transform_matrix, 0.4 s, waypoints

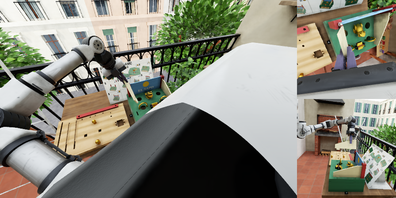R 661 -282 289, -16 -39 -91, -33 -84 42, 5. Base. Camera 228 -55 638, 49 -47 -73, -69 -72 0
matrix: 0.931 -0.329 -0.156 0.661 -0.364 -0.845 -0.392 -0.282 -0.003 0.422 -0.907 0.289; gripper: 0.005
base: 0.000 0.000 0.000

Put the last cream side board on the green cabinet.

matrix: 0.931 -0.329 -0.156 0.660 -0.364 -0.845 -0.391 -0.281 -0.003 0.421 -0.907 0.272; gripper: 0.000
